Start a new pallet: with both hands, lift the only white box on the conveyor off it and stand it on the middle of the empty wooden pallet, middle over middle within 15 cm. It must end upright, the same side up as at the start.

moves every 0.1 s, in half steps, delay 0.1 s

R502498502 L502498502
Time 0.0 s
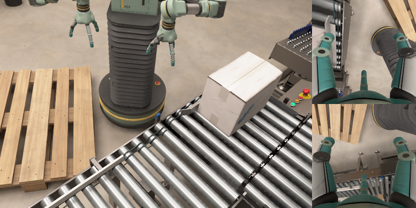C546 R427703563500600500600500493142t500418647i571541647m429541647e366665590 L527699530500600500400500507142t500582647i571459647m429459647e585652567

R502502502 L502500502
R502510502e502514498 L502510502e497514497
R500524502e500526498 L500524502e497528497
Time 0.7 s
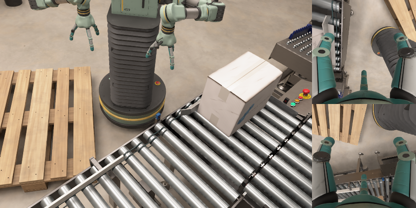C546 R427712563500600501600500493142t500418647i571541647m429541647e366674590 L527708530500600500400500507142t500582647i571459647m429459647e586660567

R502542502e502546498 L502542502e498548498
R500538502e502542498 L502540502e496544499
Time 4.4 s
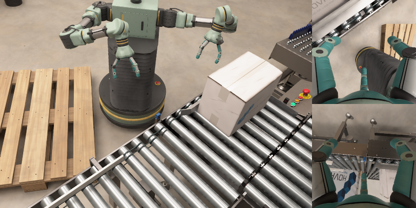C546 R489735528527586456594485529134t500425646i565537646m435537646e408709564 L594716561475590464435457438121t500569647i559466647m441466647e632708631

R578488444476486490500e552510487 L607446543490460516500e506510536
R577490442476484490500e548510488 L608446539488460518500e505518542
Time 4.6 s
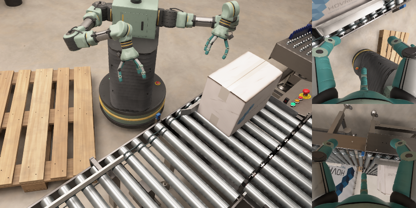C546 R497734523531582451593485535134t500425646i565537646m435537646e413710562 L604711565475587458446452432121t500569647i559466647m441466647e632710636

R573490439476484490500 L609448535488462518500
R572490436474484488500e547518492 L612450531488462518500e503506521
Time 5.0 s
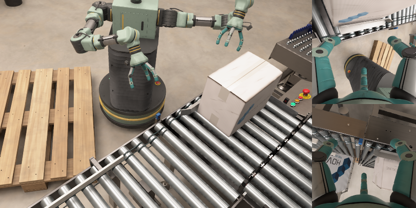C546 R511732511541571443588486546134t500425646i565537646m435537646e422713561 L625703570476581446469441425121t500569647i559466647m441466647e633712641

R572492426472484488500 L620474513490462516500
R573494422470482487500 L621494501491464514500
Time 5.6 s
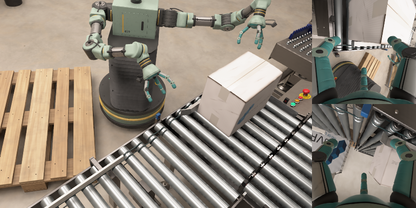C546 R529731491556552436578490561134t500425646i565537646m435537646e439722561 L654704568483573434500433426121t500569647i559466647m441466647e633712642

R556498433476486490500 L575578449495486505500
R558498441479488491500 L554584444496490501500
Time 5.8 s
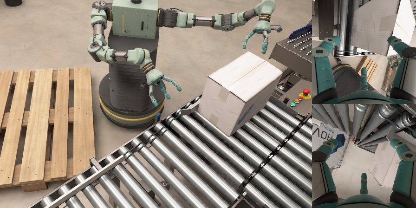C546 R535731484561546435575493566134t500425646i565537646m435537646e445724561 L663711564484572433506432426121t500569647i559466647m441466647e633713641

R559496450481490492500 L535582446498494500500
R554494463485492493500 L514566456498496500500
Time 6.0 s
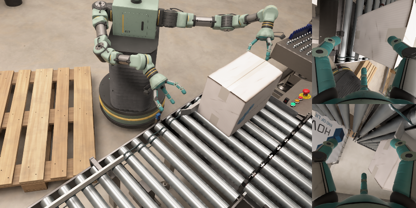C546 R542731477565539435572496570134t500425646i565537646m435537646e453723563 L668721558486571431508432427121t500569647i559466647m441466647e633713641

R542494477489494493500 L501544469
R525494489 L495522485
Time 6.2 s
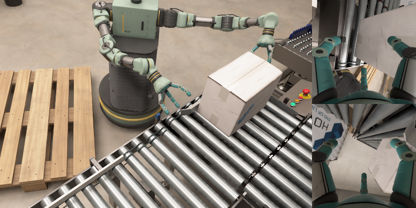C546 R547730474568535435570497571134t500425646i565537646m435537646e461722565 L669726554486571431509432428121t500569647i559466647m441466647e633714641

R509494498496500499500
hold
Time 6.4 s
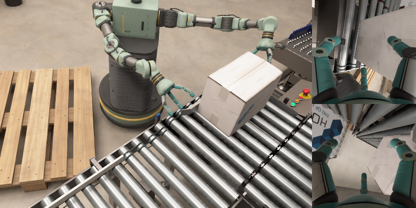C546 R548730474568534435569497572134t500425646i565537646m435537646e464721566 L669727553486571431509432428121t500569647i559466647m441466647e633714641

hold
R497498505
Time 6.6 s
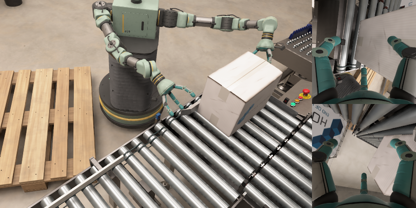C546 R548730473568534435570498572134t500425646i565537646m435537646e464721566 L669727553486571431509431428121t500569647i559466647m441466647e633714641

hold
hold
hold
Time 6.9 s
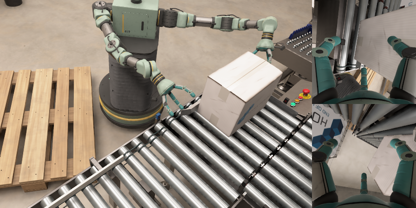C546 R548730473568534435570498572134t500425646i565537646m435537646e464721566 L669727553486571431509431428121t500569647i559466647m441466647e633714641

hold
R494496507 L495494503
R494494509 L495492503
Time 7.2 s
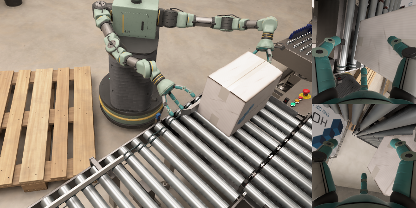C546 R548730474568534435570498572134t500425646i565537646m435537646e463721566 L669727553486571431509431428121t500569647i559466647m441466647e633714641

R494494509
L497492503
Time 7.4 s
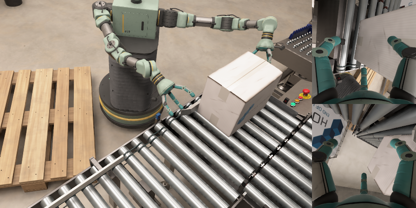C546 R548730474568534435570498571134t500425646i565537646m435537646e462721565 L669727553486571431509431428121t500569647i559466647m441466647e633714641

hold
hold
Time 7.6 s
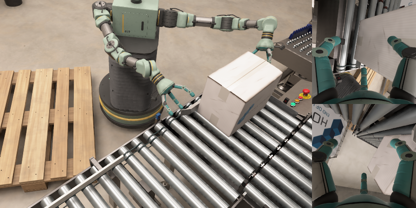C546 R548730474568534435570498571134t500425646i565537646m435537646e462721565 L669726554486571431509431428121t500569647i559466647m441466647e633714641

hold
R498494508 L487496487
R500492508500502500500 L478494470500502500500
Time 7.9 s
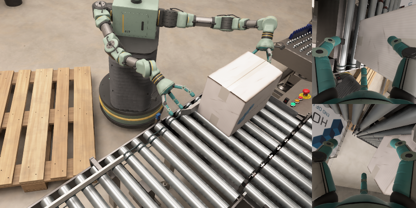C546 R548730474568534435570498572134t500425646i565537646m435537646e462721565 L668726553486571431509431428121t500569647i559466647m441466647e633714641

R502492509 L468494458
R504494509500502500500 L467494458
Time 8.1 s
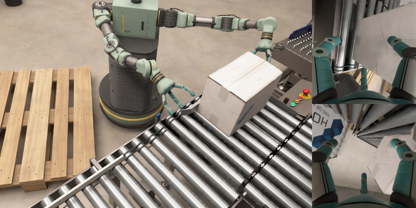C546 R548729475567534434570498571134t500425646i565537646m435537646e462721565 L665726548486571431508431428121t500569647i559466647m441466647e633713639

R504496509 L465496463498502500500
R504496511 L466496468
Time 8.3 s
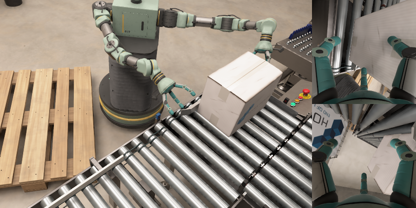C546 R549729475567534434571498571134t500425646i565537646m435537646e462721565 L662726545486571431508431428120t500569647i559466647m441466647e633713638

R502496511 L462494469
R502496511 L453494463
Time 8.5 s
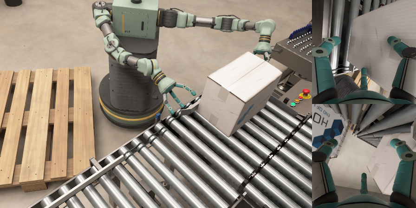C546 R550729476567534434571498571134t500425646i565537646m435537646e462721565 L660726543486570430508431428120t500568647i559466647m441465647e633713637

R502496509 L444494457
R504496509 L441496454m499501500
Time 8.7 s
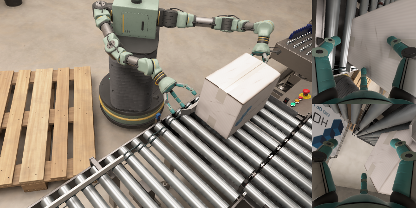C546 R550729476567534434571498571134t500425646i565537646m435537646e462722565 L655726538486570430508431428120t500567647i559466647m441465647e632713636

R504496509 L448496459
R502496509 L456496467
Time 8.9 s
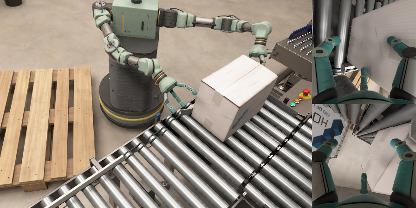C546 R551729476567534434571498571134t500425646i565537646m435537646e462722565 L651726535486571431508431428120t500568647i559466647m441466647e632712635

R502496509 L465496476t500501500
L468496478
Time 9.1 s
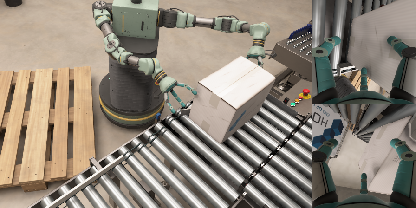C546 R551729477567534434571498571134t500425646i565537646m435537646e463722565 L647726532486570431508431428120t500568647i559466647m441466647e632712634

R501498506 L472496479
R500498508 L474496480t500501500m499500500
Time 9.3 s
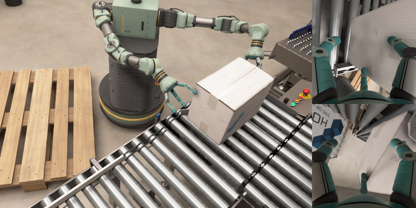C546 R551729477567534434571497570133t500425646i565537646m435534647e462722565 L646726531486570430509431428120t500568647i559466647m441465647e632711633

R504496509498500500500 L472496479t500502500
R508496510 L470496479
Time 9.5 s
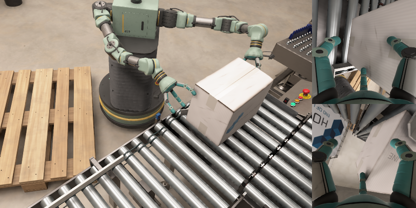C546 R550729477567534434571496570132t500425646i565537646m434530647e462722565 L645726529486570430509431428119t500567647i559466647m442464647e632711632

Rm501510499 L475496484
Rm501513499 Lm497503500
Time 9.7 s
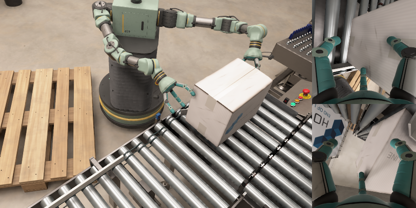C546 R550729476567533434572495570131t500425646i565537646m435526647e462723565 L643726528486570430510431429119t500567647i559466647m443464647e632711631

R513496513m500516498 L485498493t500504500m496503500
Rm500518498 Lt500504499m495504499
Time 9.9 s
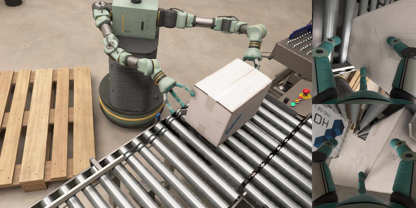C546 R550729476567533434572495570131t500425646i565537646m435526648e461723565 L643726528486570430510431429119t500567647i559466647m443464647e632711631

Rm500519497
R513496513497498505500m500520497 L485496493t500504499m494504499
R508496510m499521496 L481496483503506497500
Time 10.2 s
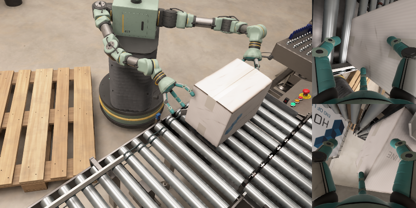C546 R550729476567533434572495570131t500425646i565537646m435528647e461723565 L643726528486570430510431429119t500568646i559466647m443464646e632711631

R501496506497500505500m499522496 L478494470t500504500m493505500
R490496500497502505500m499522496 L469494454503510495500m492505500
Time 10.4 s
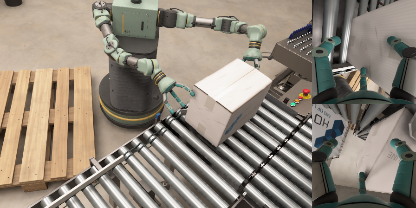C546 R549729476567533434572494569132t500425646i565537646m435530647e461723565 L643726527486571431509431428119t500568646i559466647m444464646e631710630

R483496494497502505500m497520496 L462494440504512493500
R473496492497504505500m498520495 L453494426504514491500m490505500e478470423
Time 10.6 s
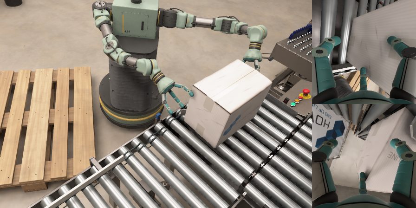C546 R546729474566533432573493568132t500425646i565537646m435532647e459723564 L641726522485572432507432427119t500568647i559466647m444464647e631709625

R467496491497504503500m498521495 L447494416504514491500t500505499m490506499
R462496494497504503500 L444494413506516491500m490506499
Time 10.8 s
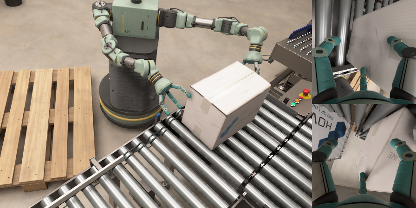C546 R543729472565533431574493566132t500425646i565537646m435532647e457724564 L639726518485572433504432426119t500567647i559466647m443465647e629707619

R461496493497504503500m498522495 L438494412506516491500m489506499
R460496497497504505500 L435494416506516491500m488505498
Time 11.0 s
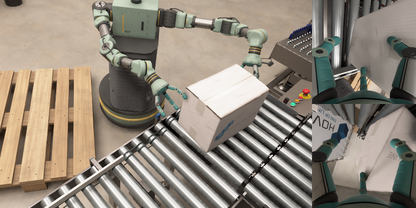C546 R537730470563533430576491564131t500425646i565537646m436531648e452725563 L636725511484574435500434425118t500568647i559466647m444466647e626704612

R461494501497504505500m496524493 L432494419504516491500m487505498
R456494504497504505500m496525493 L430494421505516489500m486505498
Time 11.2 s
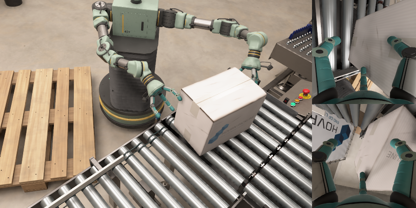C546 R530730468561533428579490561131t500425646i565537646m435530647e448726562 L631725502483575437495435424119t500569646i559466647m444466647e623702605

R454494504497504505500m496526493 L425492424505516489500m485504498
R452496505497502505500m495528493 L420492427504516491500
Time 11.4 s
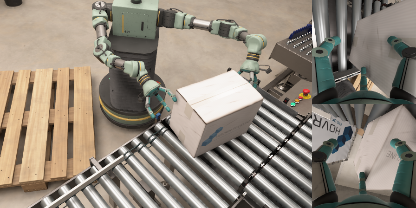C546 R526730467559533426580489559131t500425646i565537646m436530647e444727562 L628725497483576438491436424119t500569646i559466647m444466647e618700598

R449496507497502505500m494529492e453504498 L415494430504516491500m484504497
R448496511495502503500m494530492e451508497 L413494431504516491500m483504497
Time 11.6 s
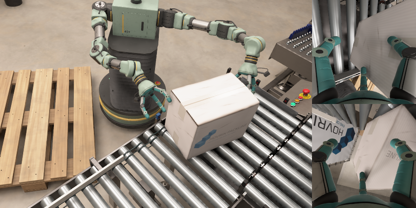C546 R520730466557533425581488557131t500425646i565537646m436530647e438729561 L623725491483578440487437423118t500569646i559466647m445466648e614698591

R448494511495502505500m495530492 L410494435502518490500m482504496
R452494514497502505500m494531491 L411494441502516492500m481503496
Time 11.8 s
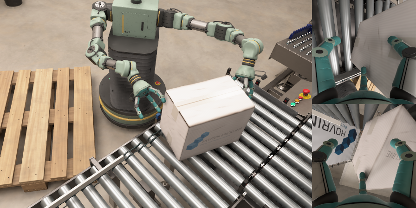C546 R513730466555532423583487554132t500425646i565537646m435531647e432730562 L617724486482579441482439423118t500569646i559466647m445467647e608696585

R458494515497500505500m494532491 L415494450502516492500
R469494518497500505500m494533490 L422494462501512494500m480502495
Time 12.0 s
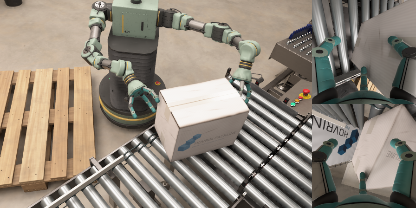C546 R506730466553532422584487552132t500425646i565537646m436531647e427731562 L612724481482580442478440423118t500569646i559466647m445467647e603695580

R478494514m494533490 L435494471501512496500t500503500m479501495
R478492505m494533489 L456496486m478501495
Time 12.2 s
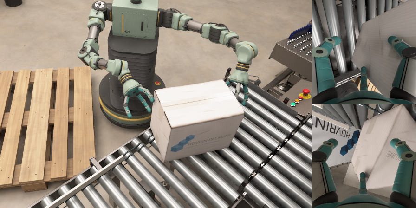C546 R501731466552532421585486550132t500425646i565537646m436533647e424733562 L608724478483581443475441423118t500569646i559466647m445467647e600694577

R475494494494494507500m494534489 L478496497m476501495
R469496474492494506500m493532489 L495498505498504500500m476500494
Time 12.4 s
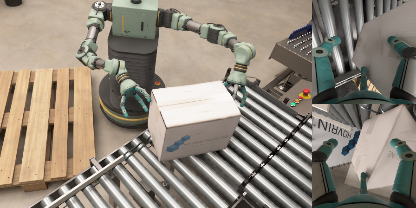C546 R497731465552532421585487550134t500425646i565537646m437543646e422733563 L606724476482581444473441424118t500569647i559466647m445468647e599694576

R471496456491494504500m493527489 L502496509m476500494
R485496441487496503500m492517491 L504498509496500499500m477499494
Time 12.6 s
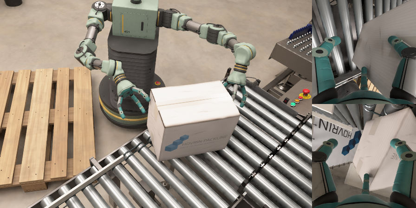C546 R495731463552531421585488551139t500425646i565537646m437554644e422732563 L606724476482580443471441425121t500571647i559466647m441468647e599694576

R502498435487498501500m493507495 L504496509496500501500t500498500m480498494
R517500442487500501500m497499499 L501498506496500501500t500497500m485500495
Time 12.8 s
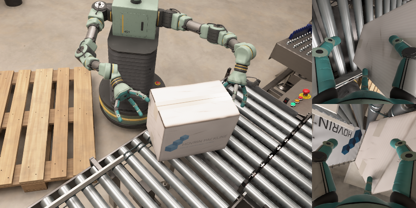C546 R493731457553528420584489553142t500425646i565537646m432563639e427730562 L607724477482580443471440425127t500572646i559466647m433467645e601695578

R520500455490500500500m501495502 Lt500497500m489501496
R515500477m504493504 L493496505m493502498
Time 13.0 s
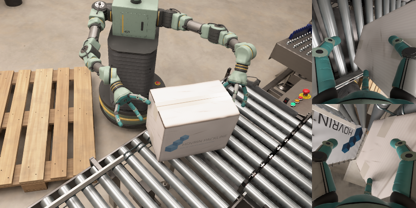C546 R496731450554525419584491553142t500425646i565537646m430560639e433728561 L608725477482579442470439426128t500569646i559466647m428468644e601695578

Rm506492504 Lm496501499
Rm507492504 Lm499501500
